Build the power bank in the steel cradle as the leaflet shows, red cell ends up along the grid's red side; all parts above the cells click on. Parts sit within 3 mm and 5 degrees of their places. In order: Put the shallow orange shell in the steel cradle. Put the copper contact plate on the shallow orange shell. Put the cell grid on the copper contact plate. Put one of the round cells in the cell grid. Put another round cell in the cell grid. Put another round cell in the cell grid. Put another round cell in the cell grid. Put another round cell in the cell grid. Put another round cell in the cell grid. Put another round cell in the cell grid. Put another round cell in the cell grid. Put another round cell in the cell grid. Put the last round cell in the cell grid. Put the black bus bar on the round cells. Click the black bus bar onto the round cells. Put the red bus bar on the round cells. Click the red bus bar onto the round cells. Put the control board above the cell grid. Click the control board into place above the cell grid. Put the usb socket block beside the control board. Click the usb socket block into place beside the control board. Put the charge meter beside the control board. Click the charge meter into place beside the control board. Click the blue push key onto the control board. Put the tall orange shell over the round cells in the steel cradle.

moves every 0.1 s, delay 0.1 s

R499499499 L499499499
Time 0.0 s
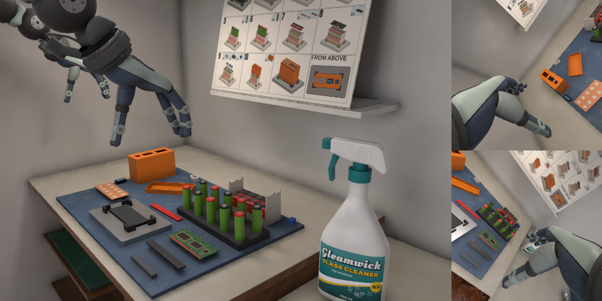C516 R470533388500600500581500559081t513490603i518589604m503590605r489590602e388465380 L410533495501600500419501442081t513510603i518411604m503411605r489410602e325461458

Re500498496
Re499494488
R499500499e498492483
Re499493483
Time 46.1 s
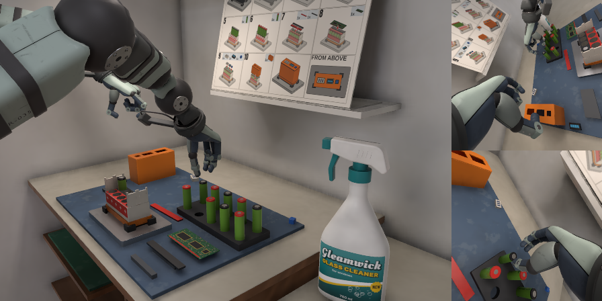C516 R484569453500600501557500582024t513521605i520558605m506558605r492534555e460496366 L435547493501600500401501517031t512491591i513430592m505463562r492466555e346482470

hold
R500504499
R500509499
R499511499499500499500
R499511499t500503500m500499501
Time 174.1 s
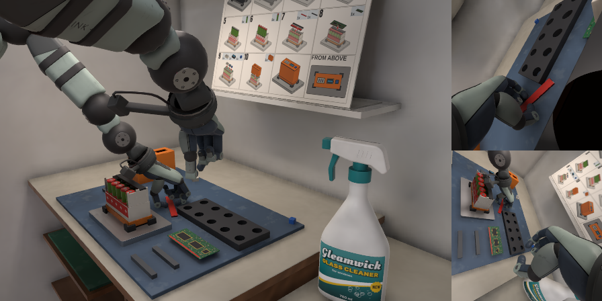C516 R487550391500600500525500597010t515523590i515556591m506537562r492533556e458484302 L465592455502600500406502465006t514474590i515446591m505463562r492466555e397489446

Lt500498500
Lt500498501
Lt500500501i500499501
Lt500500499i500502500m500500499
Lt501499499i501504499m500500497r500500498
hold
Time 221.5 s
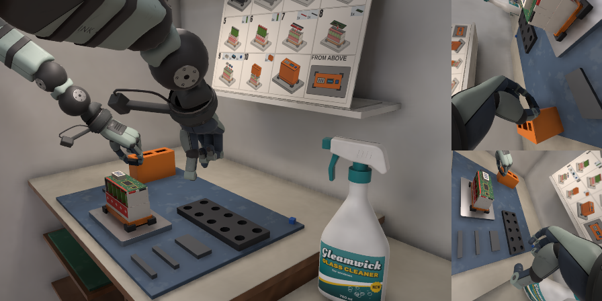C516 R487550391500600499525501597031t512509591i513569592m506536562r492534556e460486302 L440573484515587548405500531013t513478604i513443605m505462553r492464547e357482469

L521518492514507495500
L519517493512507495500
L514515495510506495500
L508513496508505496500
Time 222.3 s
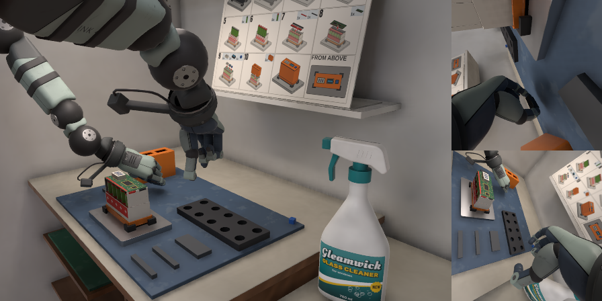C516 R487550391500600500525501597031t512509591i513569592m506536562r492534556e460486302 L453585480535566567411501546013t513478604i513443605m505462553r492464547e374493471

hold
hold
L499503500
L499507499
L499507499
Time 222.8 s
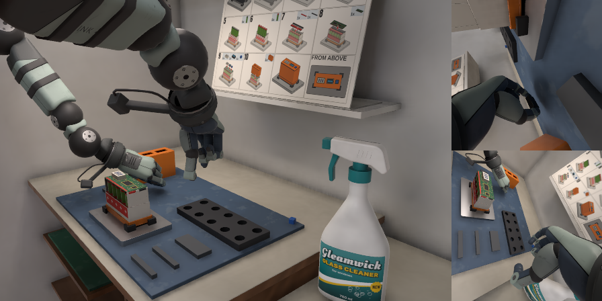C516 R487550391500600500525500597031t512509591i513569592m506536562r492534556e460486302 L453586480535566567411501546013t513478604i513443605m505462553r492464547e374494471

L499504500t500490498i501510498
L499502500t500497499i500504499
Lt500501500i500499500
hold
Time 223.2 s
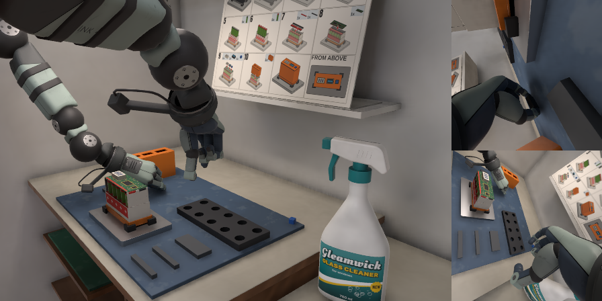C516 R487550391500600500525501597031t512509591i513569592m506536562r492534556e460486302 L453588480535566567411501546014t512479604i512442605m505462553r492464547e376496472

hold
Lt500501500i500499500
Lt500503500i500497500
Lt500504500i500496500
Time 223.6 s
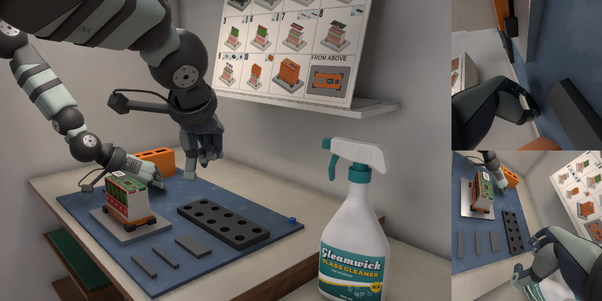C516 R487550391500600500525500597031t512509591i513569592m506536562r492534556e460486302 L453588480535566567411501546016t512480604i513441605m505462553r492464547e376496472

Lt500504500m500500501r500500501
Lm500501504r500501504
Lm500501506r500502505
Lm500501506r500502506
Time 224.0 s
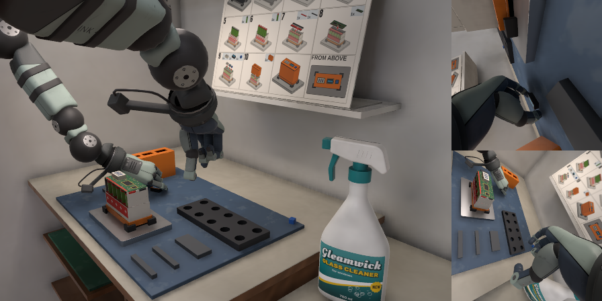C516 R487550391500600500525501597031t512509591i513569592m506536562r492534556e460486302 L453588480535566567411501546022t512484604i513437605m505463554r492465548e376496472

Lm500500505
Lr500500503
Lm500500502
L499499499
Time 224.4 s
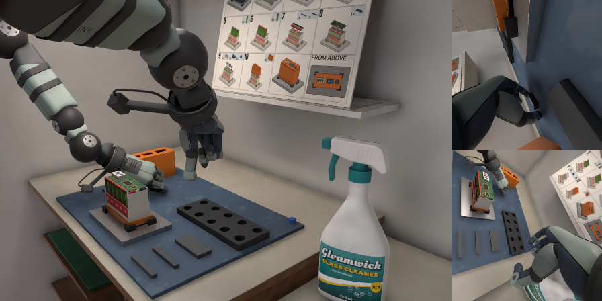C516 R487550391500600500525501597031t512509591i513569592m506536562r492534556e460486302 L453588480535566567411501546022t512484604i513437605m505463561r492466554e376496472

L499496499m500500501r500500501
L499492500
L499486500
L499482500
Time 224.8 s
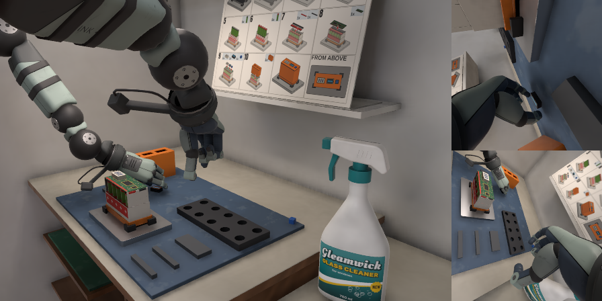C516 R487550391500600500525501597031t512509591i513569592m506536562r492534556e460486302 L453585480535566566411501546022t512484604i513437605m505464562r492466556e374493471

L499488499
L499496499
hold
hold
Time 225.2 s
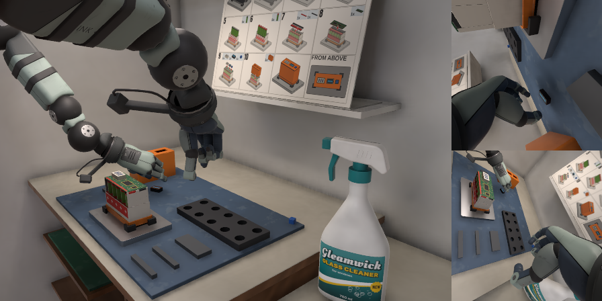C516 R487550391500600500525500597031t512509591i513569592m506536562r492534556e460486302 L453582480535566567411501546022t512484604i513437605m505464562r492466556e373491470

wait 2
Lt501503501i500496501
Lt500511501i499488501
Lt500520501i500480500
Lt500522499i500479498
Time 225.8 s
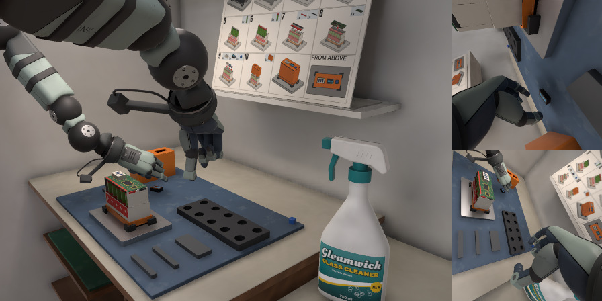C516 R487550391500600500525501597031t512509591i513569592m506536562r492534556e460486302 L453582480535566567411501546031t512490605i512429606m505464562r492466556e373491470

Lt500517498
hold
hold
hold
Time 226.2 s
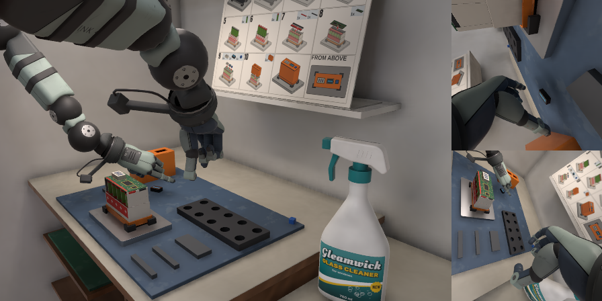C516 R487550391500600500525501597031t512509591i513569592m506536562r492534556e460486302 L453582480535566567411501546060t512510603i512412604m505464562r492466556e373491470

L499498500499497501500t500495501i500502501
L500496500497493502500t500492500i500505501
L501494499494489502500t500489496i500508499
L501493499493486502500t500488490i500510494e508493490
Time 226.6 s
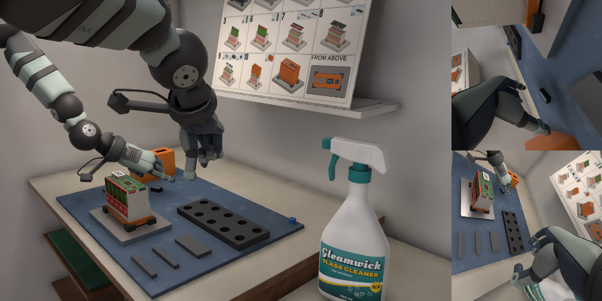C516 R487550391500600500525501597031t512509591i513569592m506536562r492534556e460486302 L453581480529569566408500539052t513504604i512416605m505464562r492466556e375489467

L501492500492484502500t500489488i500510490
L501492500492484502500t500490490i500510488
L500492500492484501500t501490494i501509491
L500492500492484500500t501489497i501510495
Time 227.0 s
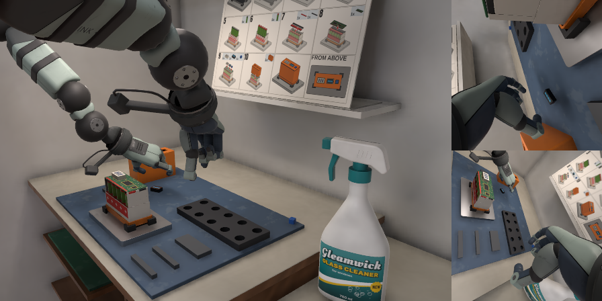C516 R487550391500600500525501597031t512509591i513569592m506536562r492534556e460486302 L453579480511578562401501517031t513490592i513430594m505464562r492466556e379485462

L500492501491484500500t501494499i501510499
L499493501491484500500t500497500i500505500
L499493500492485499500i501505500
L499493501492485498500i501504500
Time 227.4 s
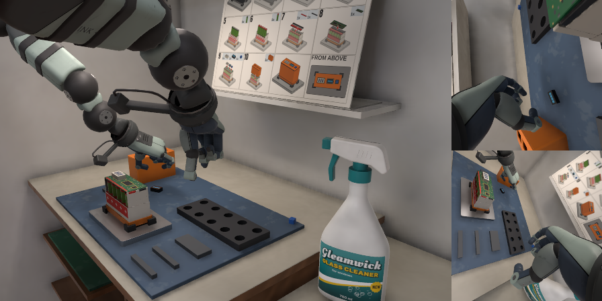C516 R487550391500600500525500597031t512509591i513569592m506536562r492534556e460486302 L453576480497585552400501492019t514483591i514439591m505464562r492466556e381484459

L498495501492484498500t500499500
L497498501492484498500t501497500i500502500
L497501501492485497500
L498503502492485497500t500497499i500503499m500500499r500500499
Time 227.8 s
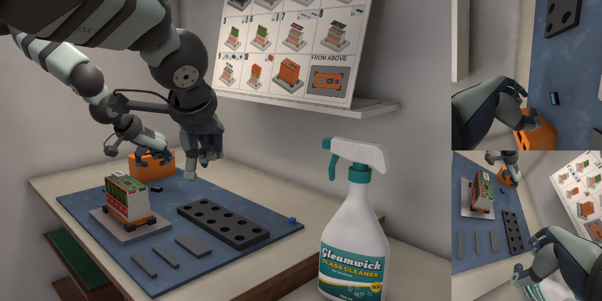C516 R487550391500600500525500597031t512509591i513569592m506536562r492534556e460486302 L452575480488592539405501469015t514481591i515443591m505464562r492466556e382484458

L498505502492485497500t500499500i500500501m499500500r499500500e505509505
L497505501493485496500i500501500m500500501r499500500
L497505502493484495500t500499500i500499500m500500501r500500501
L497505501494484495500i500499500
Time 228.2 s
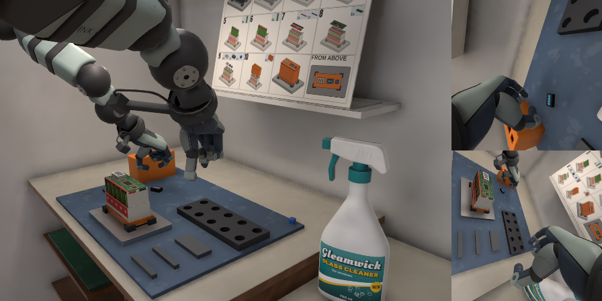C516 R487550391500600500525500597031t512509591i513569592m506536562r492534556e460486302 L452577480485596526414500450013t514479591i514444592m505464562r491466555e384486459

L497505501494485494500r501500500
L497505501494485494500
L497505501494485494500
L497505501495485494500
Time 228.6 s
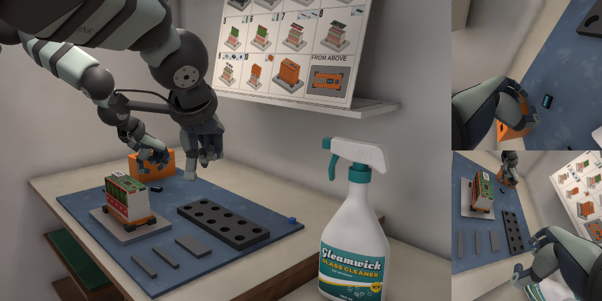C516 R487550391500600500525500597031t512509591i513569592m506536562r492534556e460486302 L451580480490599511430501428012t514478590i514443592m505464563r492466556e385489461

L497505501495484493500
L496505501496485493500
L497504501497488494500
L498503500498492496500
